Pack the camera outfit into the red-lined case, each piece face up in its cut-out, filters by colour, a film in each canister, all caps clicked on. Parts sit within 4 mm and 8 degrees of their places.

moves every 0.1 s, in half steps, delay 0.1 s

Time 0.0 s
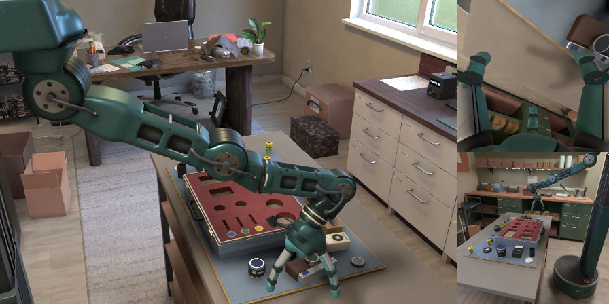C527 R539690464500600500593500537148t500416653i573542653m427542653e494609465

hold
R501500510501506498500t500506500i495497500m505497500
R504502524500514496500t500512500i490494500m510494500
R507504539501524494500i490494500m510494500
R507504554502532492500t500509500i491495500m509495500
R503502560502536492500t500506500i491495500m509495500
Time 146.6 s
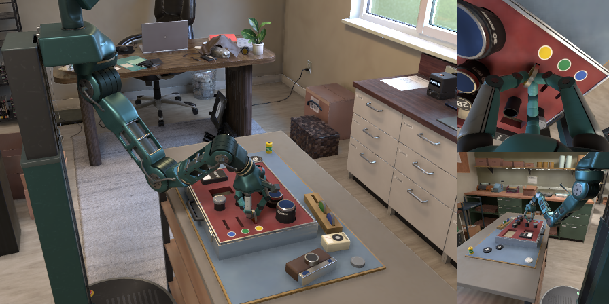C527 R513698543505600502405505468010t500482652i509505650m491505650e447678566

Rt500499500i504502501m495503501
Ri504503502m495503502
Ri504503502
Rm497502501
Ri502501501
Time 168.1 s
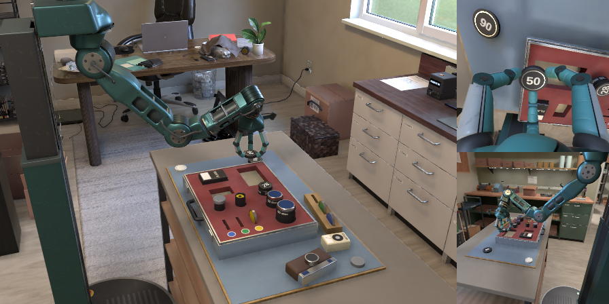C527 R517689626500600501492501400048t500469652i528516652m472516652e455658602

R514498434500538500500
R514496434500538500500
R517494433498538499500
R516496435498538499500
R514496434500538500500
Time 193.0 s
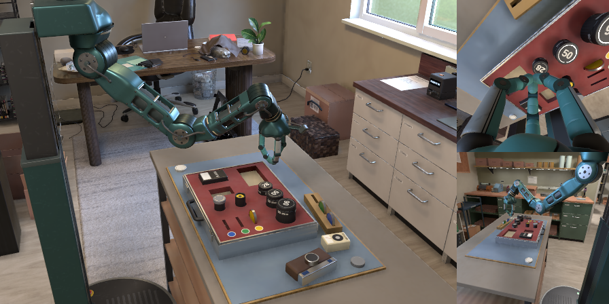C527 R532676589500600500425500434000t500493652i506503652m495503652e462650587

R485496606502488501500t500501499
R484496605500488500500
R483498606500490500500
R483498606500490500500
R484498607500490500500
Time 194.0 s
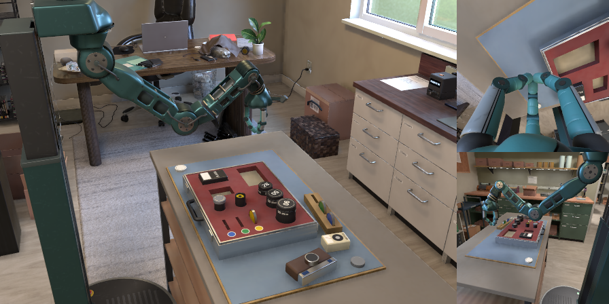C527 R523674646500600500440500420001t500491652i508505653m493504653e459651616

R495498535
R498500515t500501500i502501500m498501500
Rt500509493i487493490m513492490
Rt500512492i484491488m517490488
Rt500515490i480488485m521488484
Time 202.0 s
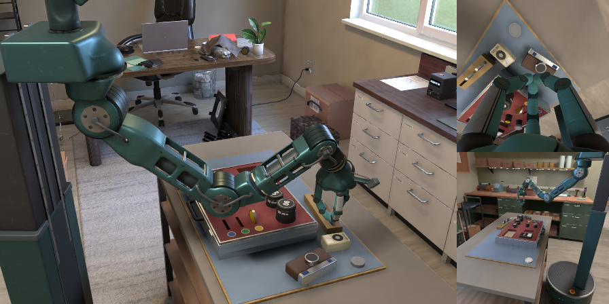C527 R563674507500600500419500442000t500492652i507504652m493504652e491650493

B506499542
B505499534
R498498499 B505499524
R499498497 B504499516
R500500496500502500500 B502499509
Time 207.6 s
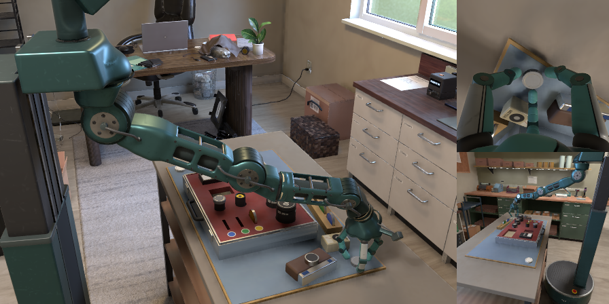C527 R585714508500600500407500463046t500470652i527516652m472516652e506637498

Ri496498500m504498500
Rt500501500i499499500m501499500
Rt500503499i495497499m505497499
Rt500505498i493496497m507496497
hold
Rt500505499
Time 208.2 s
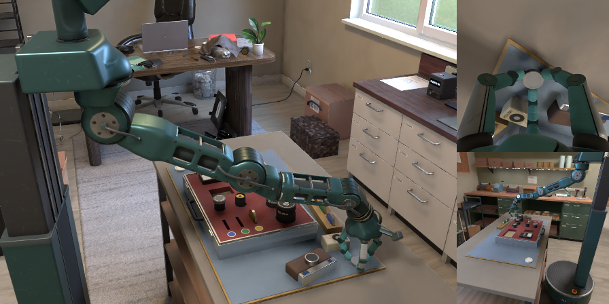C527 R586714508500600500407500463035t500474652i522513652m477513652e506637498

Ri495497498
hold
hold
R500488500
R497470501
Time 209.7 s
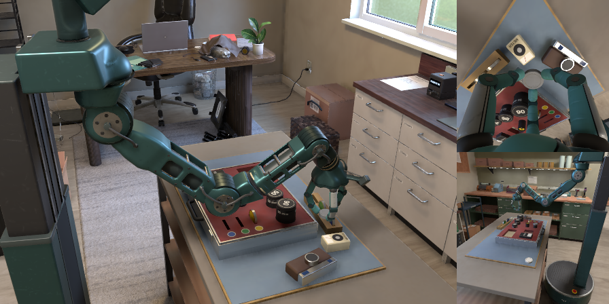C527 R559683526501600499419500441035t500475652i522513652m477513652e489660506

R411500566501472503500
R410500567499474502500
R409502566500474500500
R409502566502472501500
R409500566501472503500
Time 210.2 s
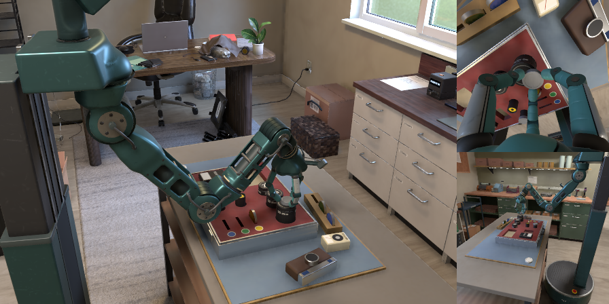C527 R534684543501600499437500423035t500475652i522513652m477513652e476669512

R410500565501474503500
R411504563499474502500
R411508563499474502500
R422516556502478501500
R435522545502482501500t500505498m505496499
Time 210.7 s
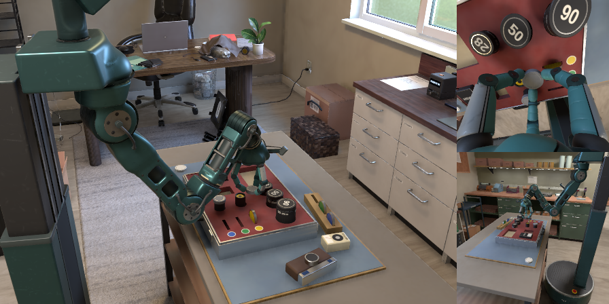C527 R510685560501600499457499410035t500475652i522513652m477513652e464674518

R456522530501488503500
R476518516499494502500
R490510508i495497499m506496498
R498504503502498501500
hold
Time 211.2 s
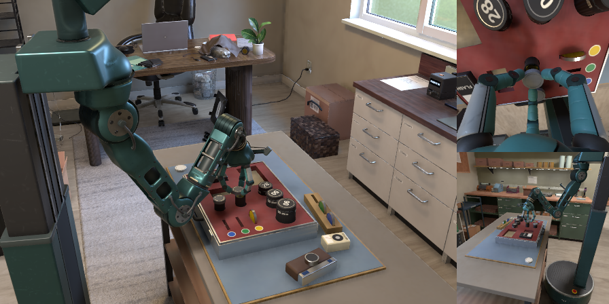C527 R504689565500600499462499407035t500475652i522513652m477513652e459676519

R501500498
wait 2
Ri496497498m505496498
Rt500504498m505496498
Rm505496498
Rm505496498
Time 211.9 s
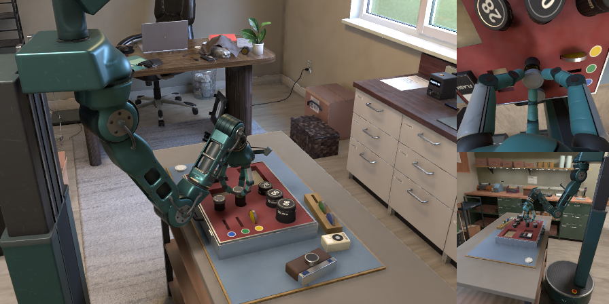C527 R504689565500600499463499407035t500475652i522513652m477513652e459676518

Ri495497498m506496497
R503504502t500505499m506496498
R508508502m506496498
R508508502m505496498
R508508502t500505498m506496498
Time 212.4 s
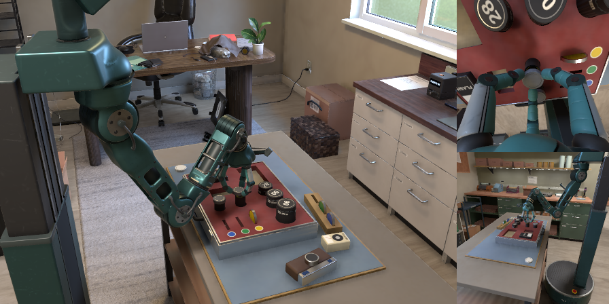C527 R504690565500600499463499407035t500475652i522513652m477513652e459676518

R506508501
R502508501
R500508500
R498510499
R498510499
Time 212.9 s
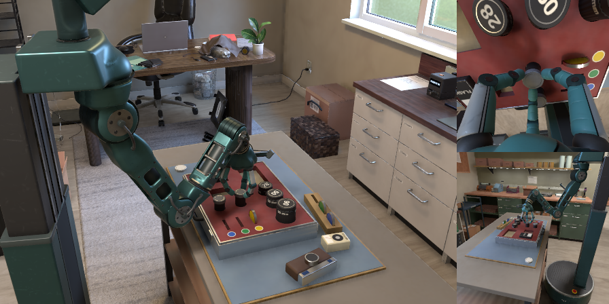C527 R506692565500600499463499407035t500475652i522513652m477513652e459676518

R500510500
hold
hold
hold
R500500500t500502499i497498499m503498499
R500496500t500501500i499500500m501500500
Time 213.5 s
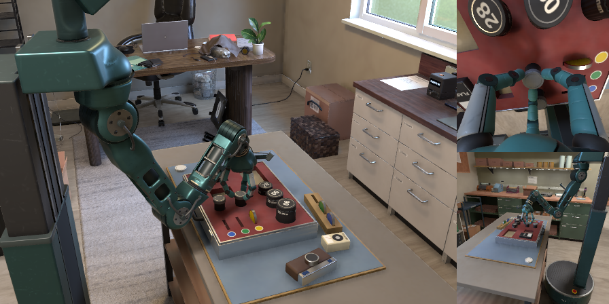C527 R505694565500600499463499407035t500475652i522513652m477513652e458677517

R500484500t500499500i501501500m499501500
R500472500t500498500i502501500m498501500
R500478500t500498500i502501500m498501500
Rt500497500i503501500m498501500
Rt500497500i503502500m498501500
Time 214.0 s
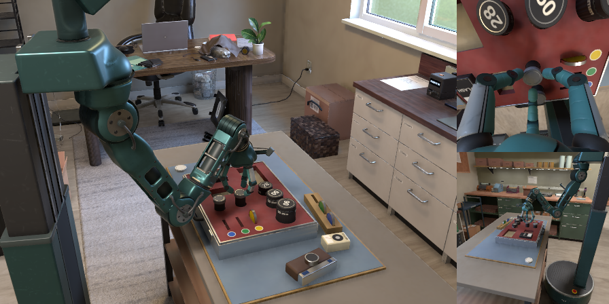C527 R505690565500600499463499407040t500473652i524514652m475515653e460676519

Rt500497500
Rt500502500i497498500m503498500
R500502500t500504500m505497500
R500504500
Rt500504500i496498500m505497500
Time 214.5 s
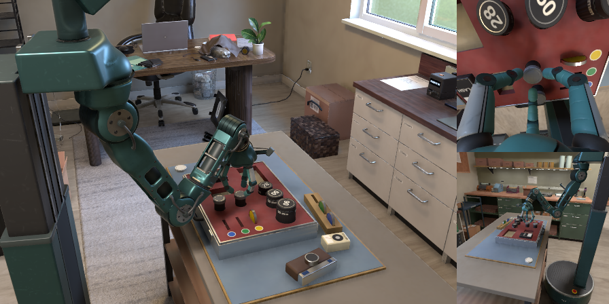C527 R505690565500600499463499407038t500473652i524514652m477514653e460675519

R500502500t500504500i496498500m505497500
Rt500504500i496498500m505497500
Rt500504500i496497500m505497500
Rt500504500i496498500m505497500
R500502500t500504500i496497500m505497500
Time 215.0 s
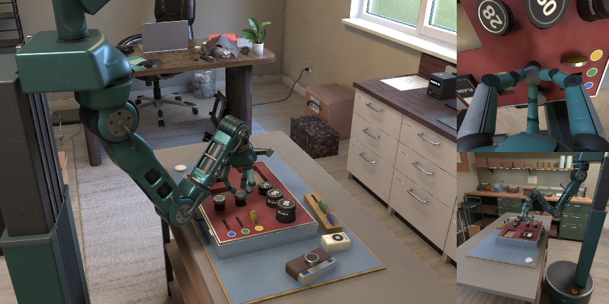C527 R505690565500600499463499407023t500479652i518510653m484509653e460676518

Rt500504501i496497500m505497500
Rt500504501i496497500m505497500
Rt500505500i495497500m505497499
Rt500506500i495497500m505497500
Rt500506500i495497500m505497500
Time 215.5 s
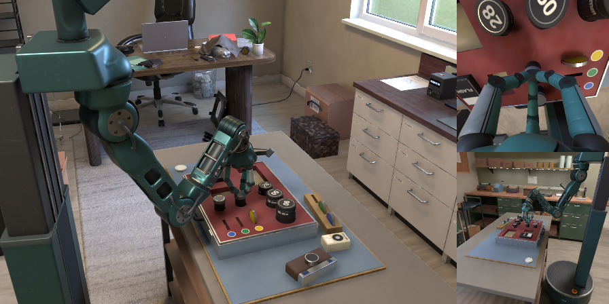C527 R505691565500600499463499407010t500485653i512507653m490506653e459676518

R500502500t500505500i495497500m505497500
R500506500t500506500i495497500
R500512500t500506499i495497499
R501516498t500505497i494496496m507496496
R499522497t500517490i479488485m522488485
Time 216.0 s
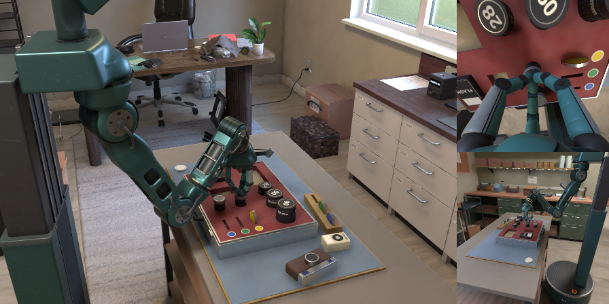C527 R506691565500600500463500407000t500492653i508504653m494504653e459676518

R500526500t500527481i468481471m533481470
R500528500t500531478i464479465m537479464
R503532499
R503534499
R503536499
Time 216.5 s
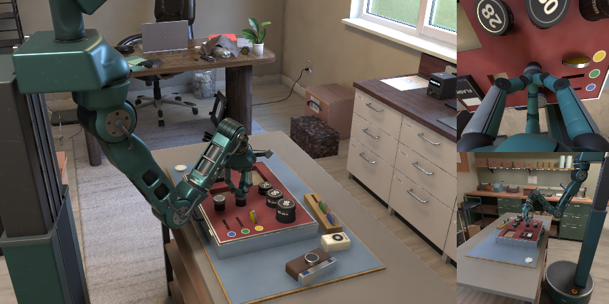C527 R505692565501600501463501407000t500494652i505503652m495503652e458676518

R503538499
hold
hold
R503530499t500525482i469482471m532482470
R501524498t500505494i489494489m511493489
R503514499t500483500i515509500m485509500
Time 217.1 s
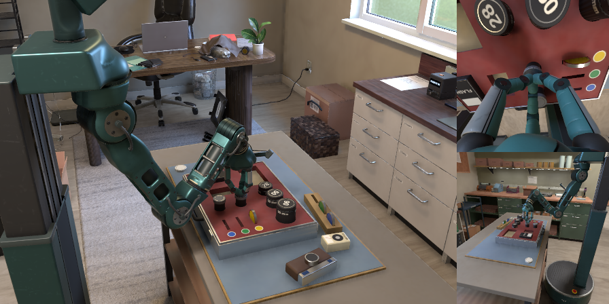C527 R505692565501600501463501407000t500494652i506503651m495503652e459676518

R501504498t500476501i525514501m475515501
R502486497t500477503
R504470493500502500500t500476503i520511503m479512503
R515458479500504500500t500489501i508505501m491505501
R527452463500506500500t500496500i502501500m497501500
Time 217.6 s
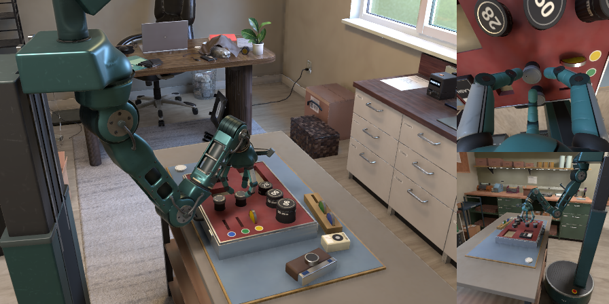C527 R506689565500600499462499407048t500469652i528516652m472516652e460675519

R541462443500510500500
R552476429500512500500m501499500
R558492420500512500500
R557504418498512499500
R558512416498514499500
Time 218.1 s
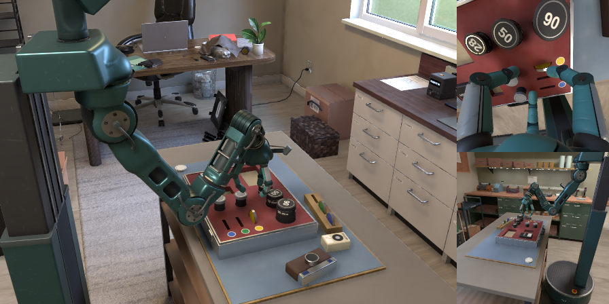C527 R519681546500600500453500412054t500465652i531518652m469518652e471672512

R560514417500514500500
R561516418500514500500
R560516417500512500500
R560518417499512497500
R559520419499514497500
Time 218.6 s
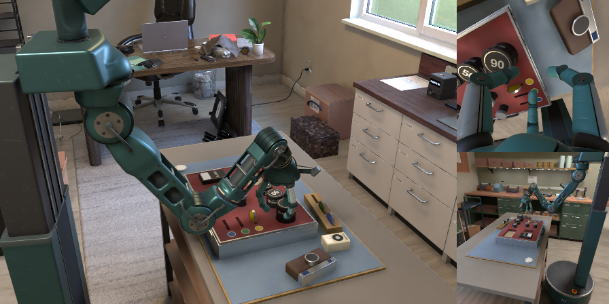C527 R535685524499600500442500418054t500465652i531518652m470518652e476670501

R558524420498514499500
R555530424498512499500
R545538436500510500500
R534540451501508498500
R520536470
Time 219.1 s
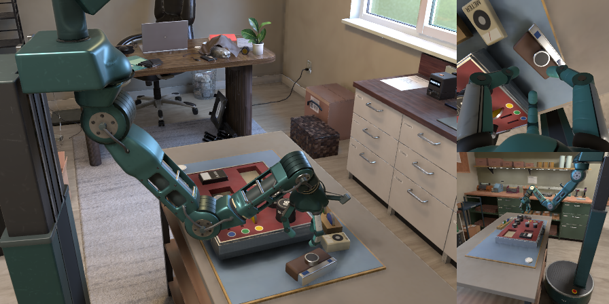C527 R548692506499600500434500425054t500465652i531518652m470518652e480668494

R511526486498502499500
R503514495
hold
hold
hold
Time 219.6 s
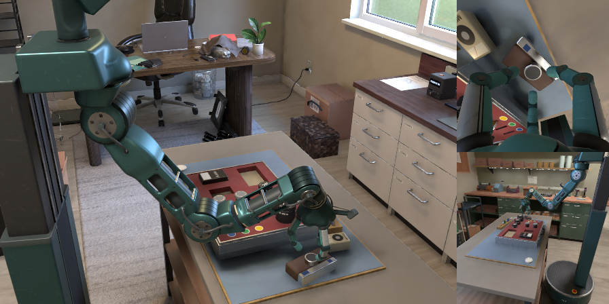C527 R551698501500600500432500426054t500465652i531518652m470518652e480668492

hold
R500512500
R500526500
R501530498
R500524500501500498500
R500520500
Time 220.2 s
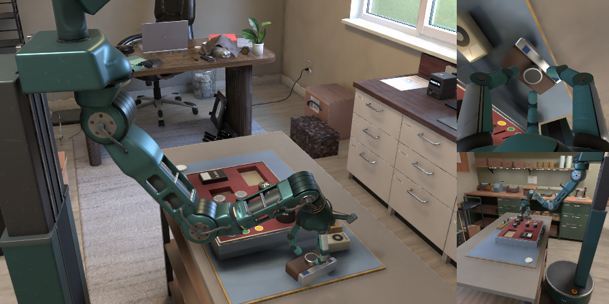C527 R552702501500600500432500426054t500465652i531518652m470518652e479669492

R500518500
R500510500
hold
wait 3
Rt500505500i496498500m505497500
Rt500511500i491495500m510495500
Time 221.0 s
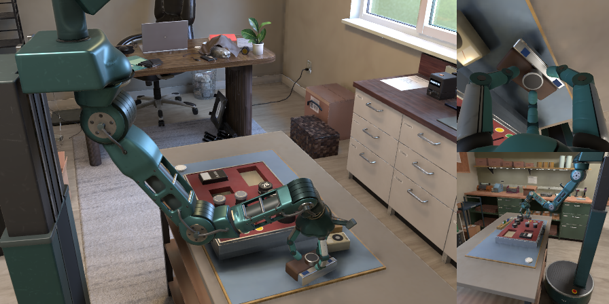C527 R552706501501600500433500426054t500465652i531518652m470518652e477670492

Rt500511500i490494500m510494500
Rt500507500i493496500m503498500
Rt500505498i492496497m508495496
Rt500512494i484491492m518490491
Rt500517492i479488488m524486487
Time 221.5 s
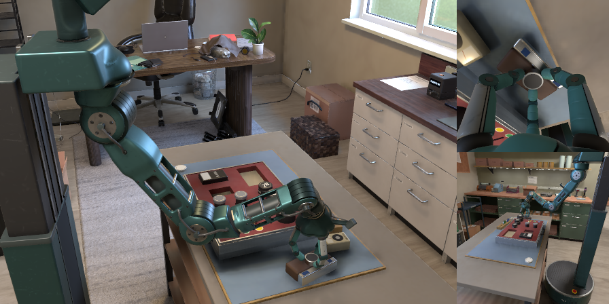C527 R552706501501600500433500426035t500475652i522513652m477513653e477670492

hold
Rm522487488
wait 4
R500496500
hold
hold
hold
R499482502
R499464502500498500500
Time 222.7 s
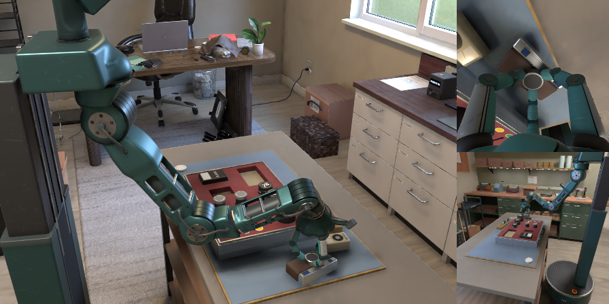C527 R552706501500600500433500426032t500476651i521512651m479512652e477670492

R499440506
R498418515500496500500t500517492i479488488m523486487
R496404530500490500500t500520490i476486485m526484484
R492404544500484500500t500522489i473484483m529483482
R490418564501476503500t500523488i472484482m530482480
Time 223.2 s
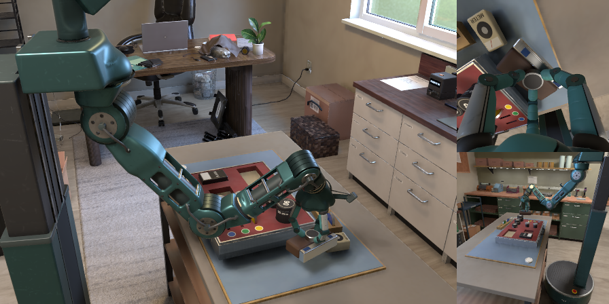C527 R551686506501600500437501422032t500476651i521512651m479512652e483666493

R487434579501472503500m530482480
R481454594500466500500m530482480
R478472601500464500500
R475484607500462500500
R474488606500462500500
